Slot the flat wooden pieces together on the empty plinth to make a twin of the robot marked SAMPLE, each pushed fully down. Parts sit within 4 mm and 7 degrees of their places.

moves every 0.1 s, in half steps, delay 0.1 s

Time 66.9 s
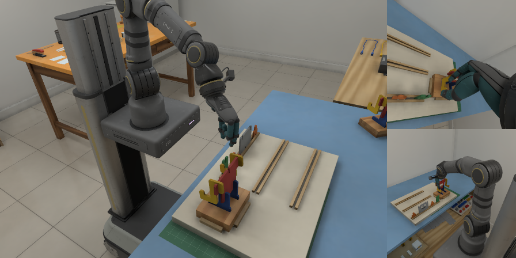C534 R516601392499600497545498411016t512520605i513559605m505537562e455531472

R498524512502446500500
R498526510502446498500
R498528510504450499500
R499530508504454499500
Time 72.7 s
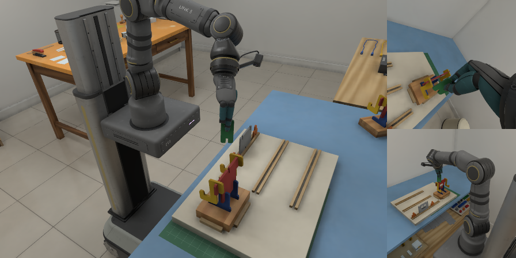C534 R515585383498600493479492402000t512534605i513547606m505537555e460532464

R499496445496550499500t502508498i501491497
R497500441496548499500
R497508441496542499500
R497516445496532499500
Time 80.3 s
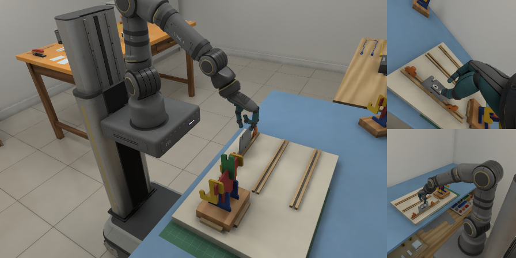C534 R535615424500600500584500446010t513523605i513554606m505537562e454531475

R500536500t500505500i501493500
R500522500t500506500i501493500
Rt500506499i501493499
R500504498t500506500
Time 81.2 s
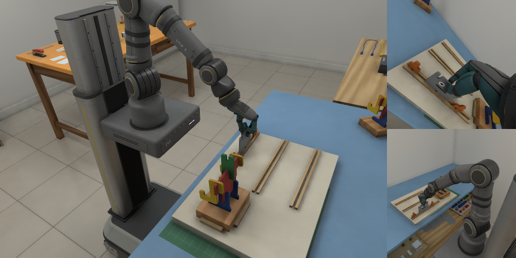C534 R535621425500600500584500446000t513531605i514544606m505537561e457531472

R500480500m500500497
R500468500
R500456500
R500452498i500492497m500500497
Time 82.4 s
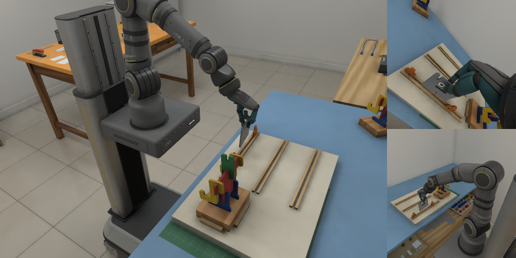C534 R535613425500600500584500446000t512531605i514544606m505537555e453531476

R482438448498502498500
R473424427498504498500
R466418409499504496500
R462416399499504496500
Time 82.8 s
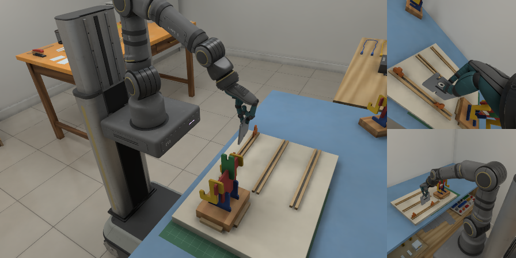C534 R532603417501600499583499445000t512531605i514544606m505537555e452530476

R460416394497506495500
R460416394497506495500
R460416394497506495500
R459418392497506495500
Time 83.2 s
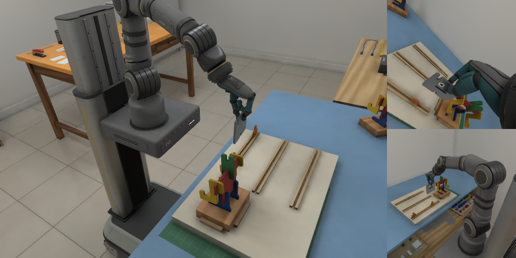C534 R526590401503600498582496442000t512531605i514544606m505537555e452530474

R459418392497506495500
R459420392495506495500
R459426390
R459438392497504495500
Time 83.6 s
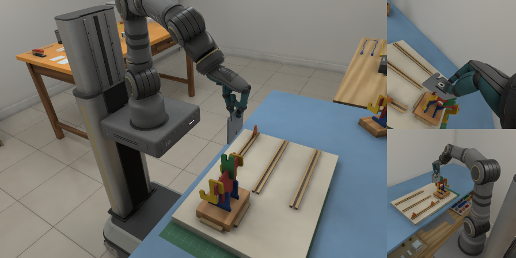C534 R520577384506600496580493440000t512531605i514544606m505537555e455531468

R465468403
R470498422
R482520448
R490526472
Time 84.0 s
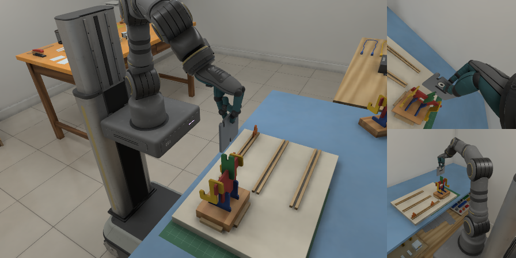C534 R515573369507600496579492439000t512531605i514544606m505537555e459533458

R496520487t502508498
hold
hold
hold
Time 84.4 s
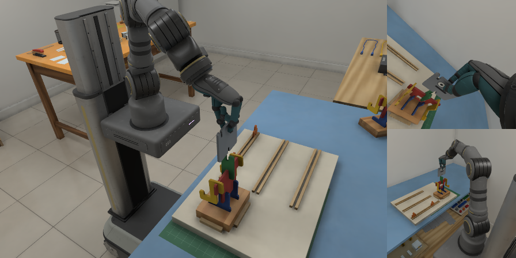C534 R514575367507600495579491439000t513531605i514544606m505537555e460534456

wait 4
R502500500
hold
hold
R500502500
R500506498500496502500
R500510498
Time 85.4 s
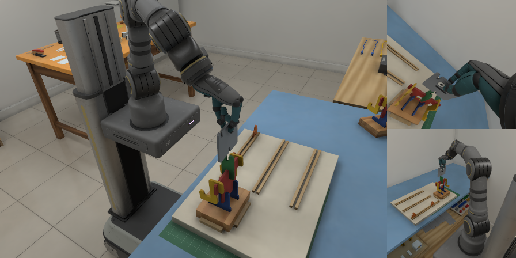C534 R514576367507600495579491439000t513531605i514544606m505537555e460534456

R502514498
R502516500
R500516500
R500516498
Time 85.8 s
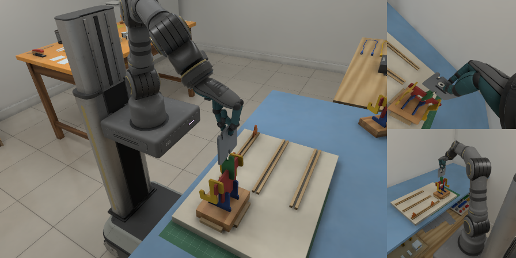C534 R514578367507600495580492441000t513531605i514544606m505537555e460534455

R500516498
R502516498502500502500
R505514497
R507514497502500502500
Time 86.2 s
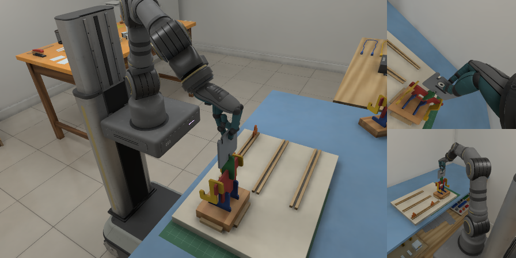C534 R514580367507600495580492440000t513531605i514544606m505537555e460534455

R507514495503502505500
R507514495
R505514495t502509497i501493498
R505514497502500502500
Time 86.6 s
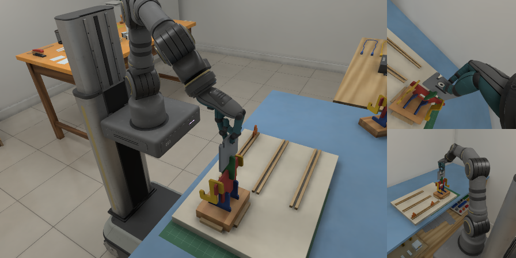C534 R515582366505600497580494440000t513531605i514544606m505537555e461535454

R503514496
R502514498e495500493
hold
hold
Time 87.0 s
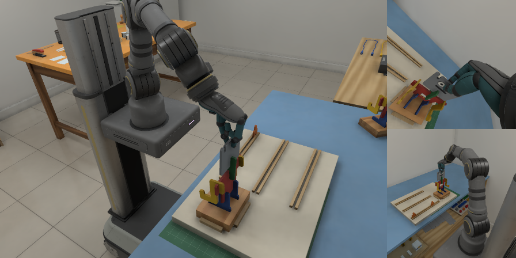C534 R515585366504600498580496440000t513531605i514544606m505537555e462535453

hold
hold
hold
R507502495500496498500
R513500492500494498500
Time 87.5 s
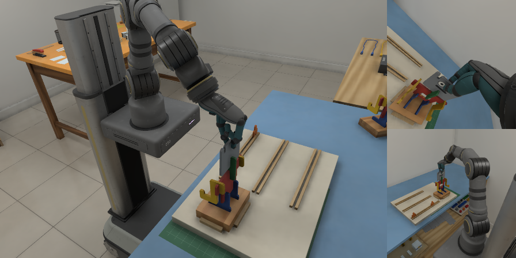C534 R515585366504600497580496440000t513531605i514544606m505537555e461535453

R516500488500494498500
R516502490
R511502492
hold
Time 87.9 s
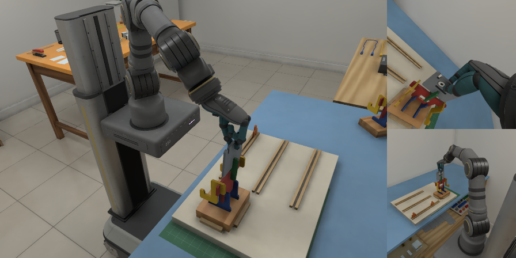C534 R517585365505600498581495442000t513531605i514544606m505537555e462536451

R498502502
R491502507
R487500508
R487500508
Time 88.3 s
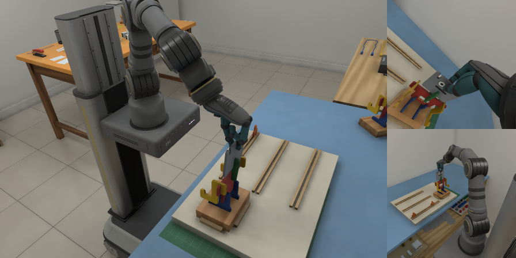C534 R518585365505600498582495442000t513531605i514544606m505537555e462536450

R489500504
R493502503
hold
hold
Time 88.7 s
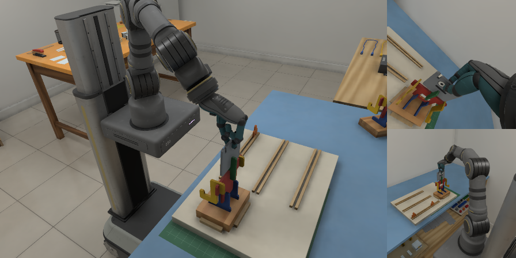C534 R516585366505600497582495442000t513531605i514544606m505537555e461535452

hold
R500500498t501506498i501494498
R502498498t500502499i500498499
R502496498t500499500i500501500
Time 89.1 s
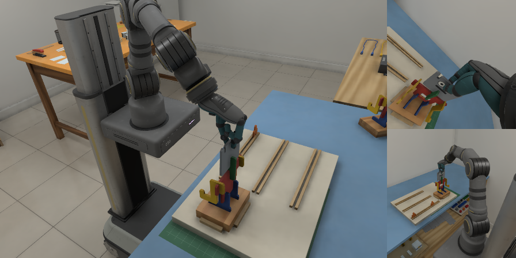C534 R515585366505600498582495442000t513531605i514544606m505537555e461535452

Ri499502501
R500494500t500499500i499504501
R500490500i499504501
R500478500t500495500i499508500m500500501
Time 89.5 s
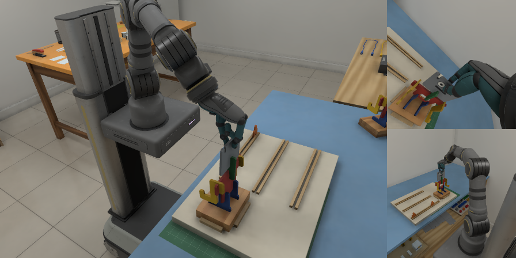C534 R516584366505600498581495442000t513529605i513546606m505537555e461535452

R502468502t500490500i499512499m500500504
R505458521i499511499m500500505
R509456546t500495499m500500502
R515478581502498500500i500504499m500500502
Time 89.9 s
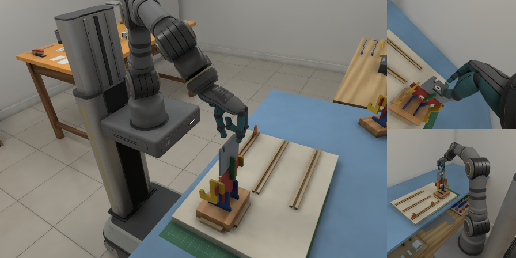C534 R516579367505600497581495442014t513520605i512557606m506537559e461535453

R521506609502498502500m500500502
R525534623501496504500
R528554628501496504500m500500502
R527574624503496505500
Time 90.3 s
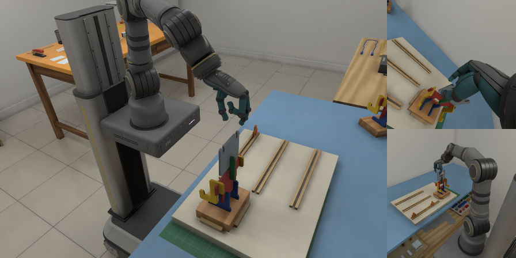C534 R519580384504600498582496443016t513520604i513559605m506537561e457531464

R522590613503496505500
R519608594503496505500m500500501
R514620577503496505500
R510624554
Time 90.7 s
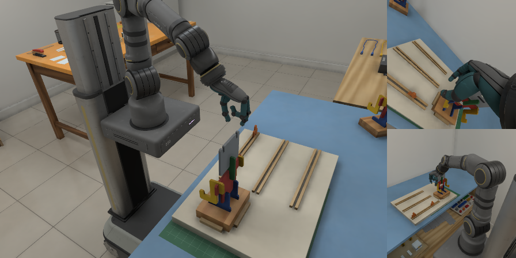C534 R522594401502600499583498445016t513520604i513559605m506537562e452530474

R506618537
R505600521502500502500
R502580511
R501550504
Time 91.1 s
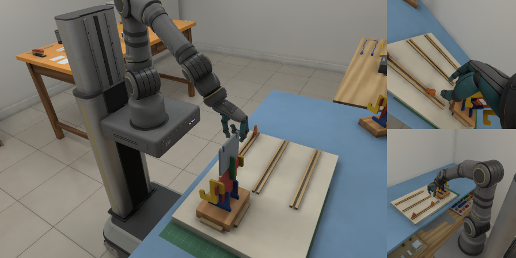C534 R523612407500600500584500445016t513520604i513559605m506537562e454530472

R500526500
hold
hold
hold
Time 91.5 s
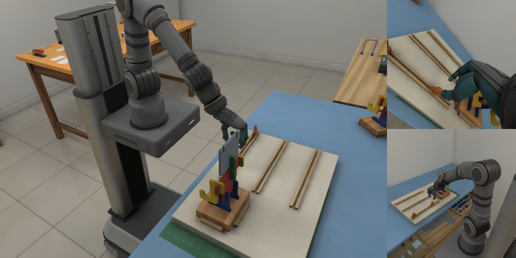C534 R523617407500600500584500445016t513520604i513559605m506537562e455531470

hold
R500516498t500504501i500495500
R500530498
R500544498t500504500i500495500
R500546500t500505500i501495500
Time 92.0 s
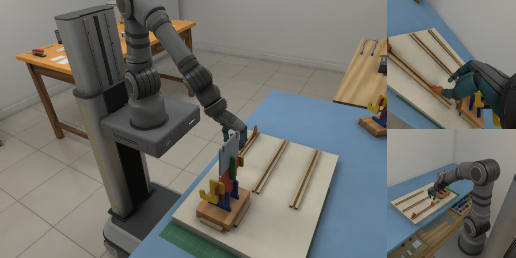C534 R523620407500600500584500445011t513522605i513555605m506537562e456531469

R500540500t500505500i501495500
R500530500i501495500
R500518498t499505500i500495500
Rt499505500i500495500
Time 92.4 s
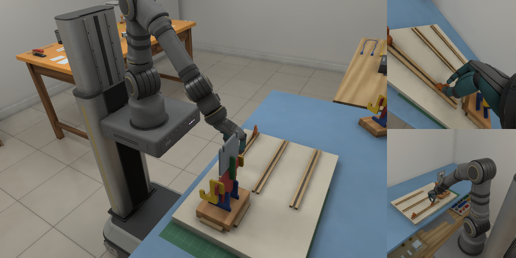C534 R523626407500600500584500445003t513527605i514550606m506537562e459531466

Rt500505500i500495500
Rt500505500i500494500
Rt500502499i500497499
Rt501506497i501493497m500500499
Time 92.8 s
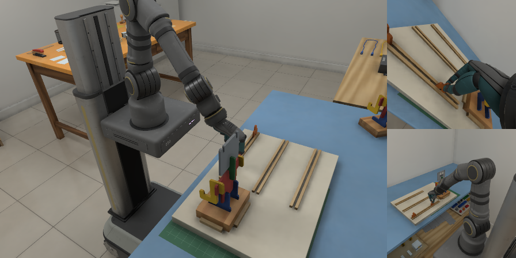C534 R523626407500600500584500445000t512531605i513546606m506537562e459531465

R500496500t501508497i501493497m500500497
R500492500t501510497i501496498
R500480500t501509497i501497498m500500497
R500468498i501497498m500500497
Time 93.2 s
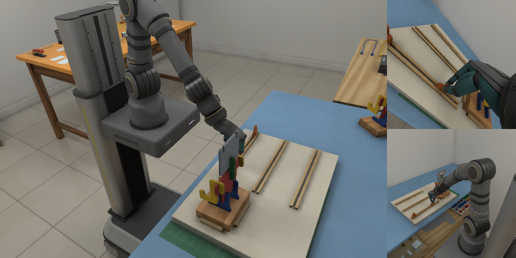C534 R523626407500600500584500445000t513530605i514543605m506537560e459531465

R500456498
R498452498
R498464498i500497498m500500497
hold
